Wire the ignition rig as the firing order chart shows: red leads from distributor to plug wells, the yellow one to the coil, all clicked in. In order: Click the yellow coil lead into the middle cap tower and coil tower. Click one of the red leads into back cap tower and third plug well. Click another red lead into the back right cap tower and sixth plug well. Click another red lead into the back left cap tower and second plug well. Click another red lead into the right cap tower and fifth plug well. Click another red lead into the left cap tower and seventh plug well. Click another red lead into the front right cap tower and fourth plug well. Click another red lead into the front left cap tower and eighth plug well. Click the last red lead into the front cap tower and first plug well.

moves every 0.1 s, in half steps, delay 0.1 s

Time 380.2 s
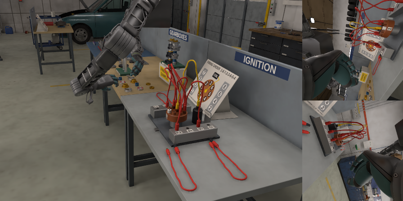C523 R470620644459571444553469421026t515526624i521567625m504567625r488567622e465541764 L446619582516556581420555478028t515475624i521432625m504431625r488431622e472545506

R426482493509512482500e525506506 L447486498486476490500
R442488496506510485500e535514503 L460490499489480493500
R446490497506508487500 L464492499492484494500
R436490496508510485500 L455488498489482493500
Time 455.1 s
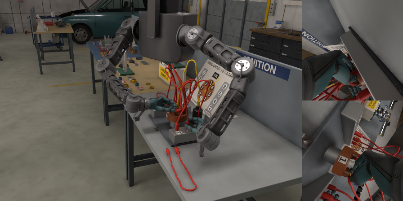C523 R534642558593517467534498594002t511536624i521555626m504550625r488547622e437606623 L551652534434513574425494434012t516466624i520438626m504438626r487444622e606579529

Rt506519494i499487495
R492522502
Rt506520492i500485494m501493496
Rt507521492
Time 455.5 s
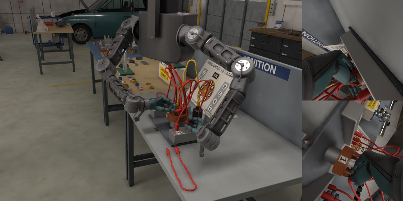C523 R534642558593517467534498594001t510537623i520555626m503550626r488547622e436606623 L551652534434513574425494434013t516466624i520438626m504438626r487444622e606579529

hold
Rt507522491i499483493m501492496
R496518501t503511496i499492497m501496498e499494496
R499508503t500499500i499500500m500501500
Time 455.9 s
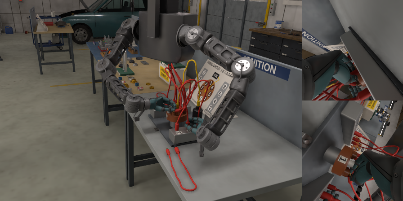C523 R534642558593517467534497594000t510538623i521555626m504550625r488547622e436606622 L551652534433513574425494434013t516466624i520438626m504439626r487444622e606579529

R501502502t500497500i500502500m500503500r500502500
R501502502t500495500i500504500m500505500r500505500
Rt502489500i501511499m500512500r499520502
Rt504488501i501513499m500513500r500515500
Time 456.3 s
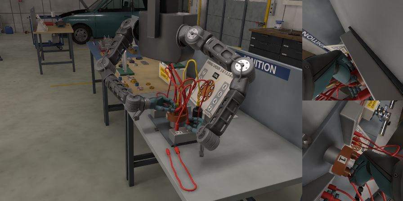C523 R534642558592519466535498594010t510532623i520558625m504555625r487554622e436605622 L551652534434513574425494434012t516466624i520438626m504438626r487444622e606579529

Rt505489501i501512499
R501500502t503498501i500504500r501504499
Rt501504501i500498501
Ri500496501
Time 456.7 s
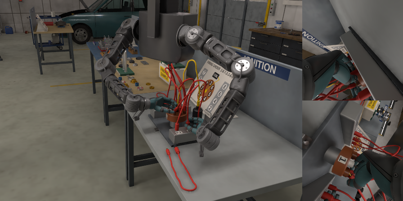C523 R534642558592519467534498594027t515525624i521568625m504565625r488565622e436605622 L551652534434513574425494434012t516466624i520438626m504439626r487444622e606579529

Rt500504500
hold
hold
hold
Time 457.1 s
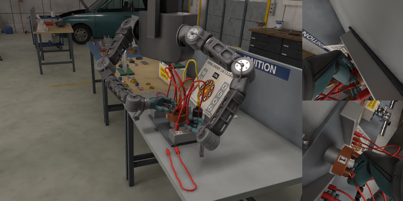C523 R534642558592519466534498594022t515528624i521565626m504565625r488566622e436605622 L551652534434513574425494434012t516466624i520438626m504439626r487444622e606579529

Rt500498500i500503500m500502500r500502500
hold
hold
hold
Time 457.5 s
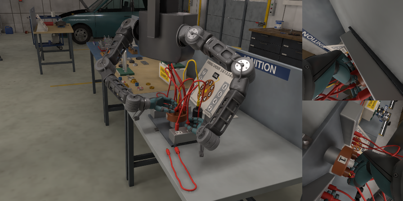C523 R534642558592519467534498594026t515526624i521568626m504567625r488568622e436605622 L551652534434513574425494434012t516466624i520438626m504439626r487444622e606579529

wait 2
R493498504
R480494511
R466486513
R461472515
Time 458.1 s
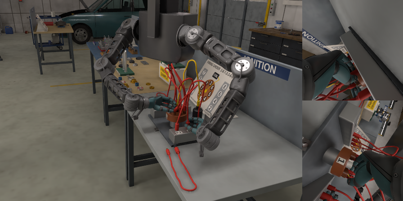C523 R531640560592519466535498594027t515526624i521568626m504567625r488568622e432605624 L551652534434513574425494434012t516466624i520438626m504439626r487444622e606579529

R465466514
R474470511
R485482505
R494490502
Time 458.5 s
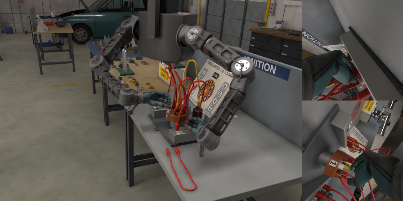C523 R525635562592519466535498594027t515526624i521568626m504567625r488568622e426602627 L551652534434513574425494434012t516466624i520438626m504439626r487444622e606579529

hold
R501500502
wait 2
Lt502476490i500516494m500507496r500500499
Lt501489496i500507497m500502498r500495500
Lt500503499i501497499m500495499r500489500
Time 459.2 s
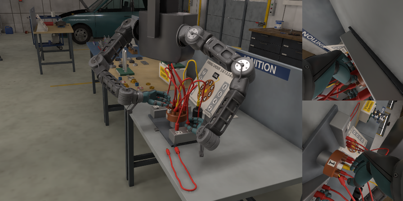C523 R525634562592519467534498594027t515526624i521568626m504567625r488568622e426602627 L551652534434513574425494434013t516466624i521438626m504438625r487443622e606579529

Lt499509500i500494499m500493500r500488500
Lt499510501i500494500
L503502501t499508501i500495500m500493501
Lt500502500i500499500
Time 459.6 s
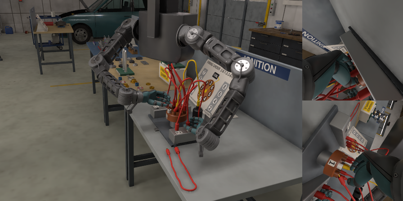C523 R524634562592519467534498594027t515526624i521568626m504567625r488568622e426602627 L551652534434513574425494434027t515475625i521431625m504434625r487431622e606579529

Lm501494501
Lm501494500
Lm501494500
L513500494499498498500
L529498478499494496500m500494501
L546494460496486493500m500494501
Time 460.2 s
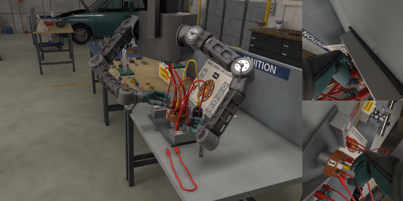C523 R524634562592519467534498594027t515526624i521568626m504567625r488568622e426602627 L552652532434514573426495433028t515475624i521431625m505431625r487431622e606579529

R502500499 L556486446494478489500
L543484444493474485500m500502500
L513488456493472484500m500504500
L487494466492470482500m500505500
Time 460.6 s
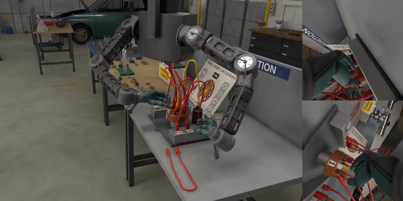C523 R525634562592519467534498594027t515526624i521568626m504567625r488568622e426602627 L561650522425522562436498423030t515475624i521431625m504428625r487431622e610574530

L479496469494468481500
L479496467494468481500
L481496466492470482500
L479496469492470482500
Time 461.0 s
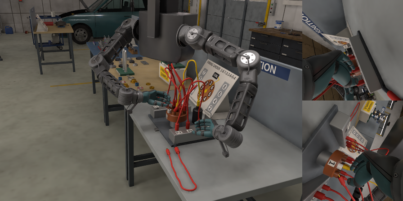C523 R525634562592519467534498594027t515526624i521568626m504567625r488568622e426602627 L556649515417535543454501411028t515475624i521431625m504432625r487431622e613570530

L479496469492470482500
L477496470492468482500
L477496468492468482500
L477496468492470482500
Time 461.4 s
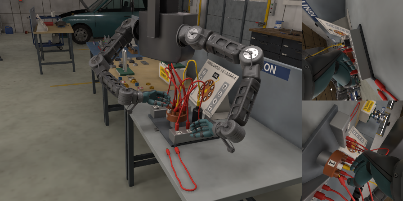C523 R525634562592519467534498594027t515526624i521568626m504567625r488568622e426602627 L552649507416548523474501403028t515475624i521431625m504432625r487431622e616565532

L477496468492470482500
L477496468493470484500
L477496468493470484500
L481496475493476485500
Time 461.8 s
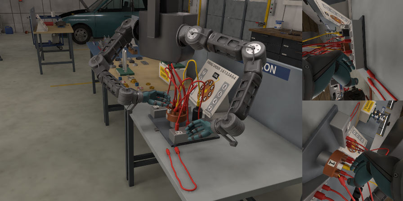C523 R525634562592519467534498594027t515526624i521568626m504567625r488568622e426602627 L547649500420559503495498400028t515475624i521431625m504432625r487431622e617561533

hold
L499498498499496498500
L502500499
hold
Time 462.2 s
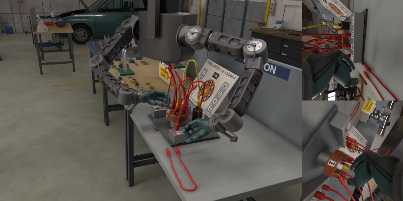C523 R525634562592519467534498594027t515526624i521568626m504567625r488568622e426602627 L546648497423564495503496400028t515475624i521431625m504432625r487431622e618560533

hold
L498500501
R498500501 L496500501 B500500502
R496500501500502500500 L492500501500502500500 B501500504
R496500501 L491500499 B501500505
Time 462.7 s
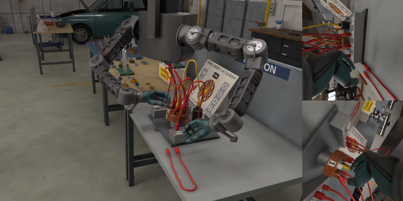C523 R525634562592519467534498594027t515526624i521568626m504567625r488568622e426602626 L546648497423564495503496400028t515475624i521431625m504432625r487431622e618560533

R494500500500502500500 L489500497500504500500 B501499506
R494500500500504500500 L487500498 B501499508
R492500502 L483502499500504500500 B502499510
R492500502500504500500 L482500495500504500500 B502499511
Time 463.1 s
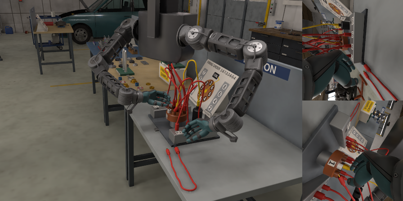C523 R525634562592519466535498594027t515526624i521568626m504567625r488568622e424602625 L546649497423564495503496400028t515475624i521431625m504432625r487431622e619562534

R492500501500506500500 L480498496500506500500 B502499512
R490502503500506500500 L477500499500506500500 B503499514
R489500504500506500500 L476500497500506500500 B503498515
R488498502500506500500 L473500494500506500500 B503498516
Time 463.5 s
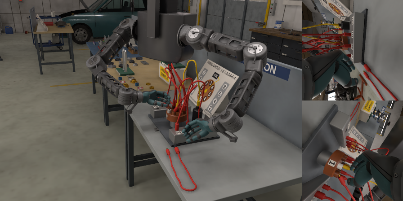C523 R525634562592519466534498594027t515526624i521568626m504567625r488568622e421603624 L546648497423564495503496400028t515475624i521431625m504432625r487431622e620565536

R486500502500508500500 L470500497500508500500 B503498517
R488502502500508500500 L469500495500508500500 B503498519
R489500504500508500500 L468500493500508500500 B503497520
R484500503500508500500 L465502495500508500500 B504498521
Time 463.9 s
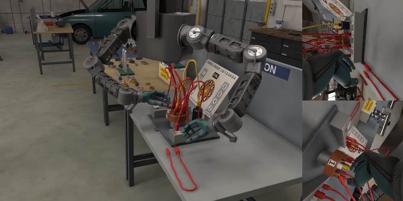C523 R525634562592519466535498594027t515526624i521568626m504567625r488568622e418603621 L545648497423563496502496400028t515475624i521431625m504432625r487431622e620569538

R485500505500508500500 L465500495500508500500 B504498521
R485500501500510500500 L464498493500508500500e478512484 B504497522
R484500503500510500500 L463500495500510500500 B503496523
R482502504500510500500 L459502497500510500500 B504497524
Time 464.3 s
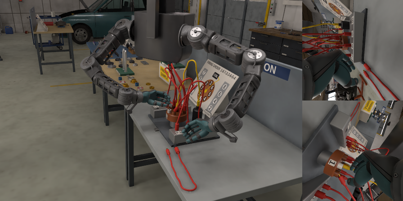C523 R525634562592519466535498594027t515526624i521568626m504567625r488568622e413603618 L545648497423563495503496400028t515475624i521431625m504432625r487431622e620572541

R482500502500510500500 L458500493500510500500 B504497525
R485498499499510498500 L461498490497510499500 B504497525
R482498504500510500500 L460500492497510499500 B504496526
R483500506500510500500 L458500495500510500500 B504496526
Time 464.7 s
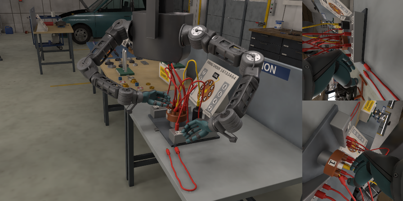C523 R524634562592518466535498594027t515526624i521568626m504567625r488568622e409603614 L545648497423564495502495400028t515475624i521431625m504432625r487431622e619576543

R482500504500510500500 L458500493500510500500 B504496527
R484500501500510500500 L457500491500512500500 B504496526
R484500501500512500500 L458500493500512500500 B504496527
R482500502500512500500 L455500492500510500500 B504496527
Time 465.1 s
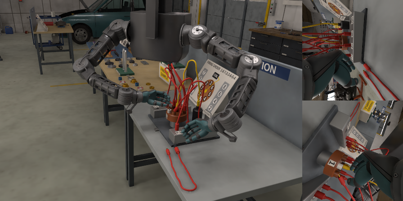C523 R524634562592519466535498594027t515526624i521568626m504567625r488568622e405603610 L545648497423564496502496400028t515475624i521431625m504432625r487431622e617580546

R481502500500510500500 L457500491500510500500 B504496527
R484500501500510500500 L459500490500510500500 B504495526
R484500501500510500500 L459498490500512500500 B504495526
R482500502500510500500 L458500493500510500500 B504496526
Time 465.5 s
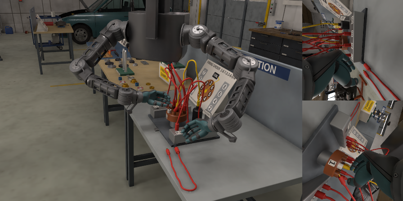C523 R524634562592519466535498594027t515526624i521568626m504567625r488568622e401603605 L545648497423563495502496400028t515475624i521431625m504432625r487431622e614583548

R483500499500510500500 L459500490500510500500 B503496526
R485500501500510500500 L463500489500510500500 B503496525
R484500503500510500500 L461500492500510500500 B503496525
R483500499500510500500 L461500492500510500500 B503496524
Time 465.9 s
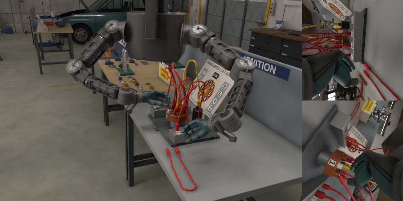C523 R524634562592519466535498594027t515526624i521568626m504567625r488568622e398603600 L545649497423563496502496400028t515475624i521431625m504432625r487431622e611585550

R486500496500510500500 L463500491499510498500 B503496523
R487500500500510500500 L464500493500510500500 B503496522
R485500501500510500500 L465498490500508500500 B502496522
R485500501500508500500 L468500492500508500500 B502496521
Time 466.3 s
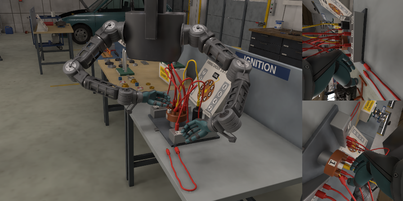C523 R524634562592519465536498593027t515526624i521568626m504567625r488568622e395603596 L544648497423563496502496400028t515475624i521431625m504432625r487431622e608586552

R488500502500508500500 L470502493500508500500 B502496520
R491500497499506498500 L470500491500508500500 B502496518
R489500497500506500500 L472500492500506500500 B502497517
R489500499500506500500 L475500494499506498500 B502497516
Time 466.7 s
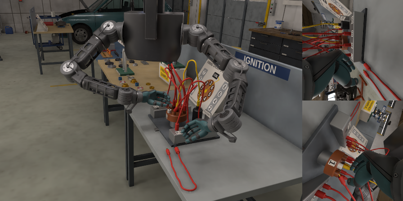C523 R524634562592518466535498594027t515526624i521568626m504567625r488568622e393602592 L544648497423563496502496400028t515475624i521431625m504432625r487431622e604587553

R492500501500506500500 L479498492499506498500 B501497515
R492500501500506500500 L479498494500506500500 B501498514
R491500499500506500500 L480500496 B501498512
R493500498 L484500495500504500500 B501498511
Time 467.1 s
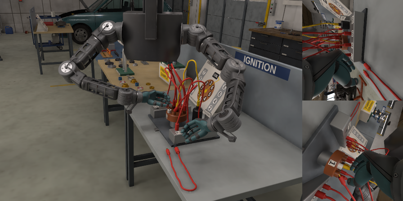C523 R524634562592519465536498593027t515526624i521568626m504567625r488568622e392602589 L544648497423564496502496400028t515475624i521431625m504432625r487431622e602587554

R494500500500504500500 L485500494500504500500 B501498509
R494500500 L486502496500504500500 B501499508
R497500499 L491500497 B501499507
R497500499500502500500 L493500498500502500500 B500499505
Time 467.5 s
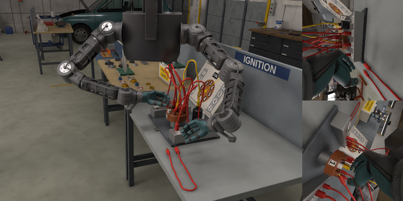C523 R524634562592519466535498594027t515526624i521568626m504567625r488568622e391602587 L544649497423564496502496400028t515475624i521431625m504432625r487431622e600587554

B500499504
L494500500
hold
hold
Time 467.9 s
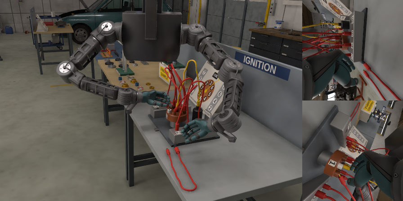C523 R524634562592519466535498594027t515526624i521568626m504567625r488568622e391602587 L544648497423563496502496400028t515475624i521431625m504432625r487431622e600587554

hold
hold
hold
R504502492511490501500
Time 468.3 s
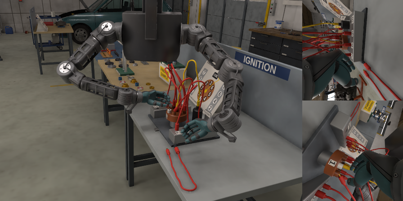C523 R524634562592519466535498594027t515526624i521568626m504567625r488568622e391602587 L544648497423563496502496400028t515475624i521431625m504432625r487431622e600587554

R508502487522482503500
R512502479527476504500
R514502479527476506500
R512502479529476505500
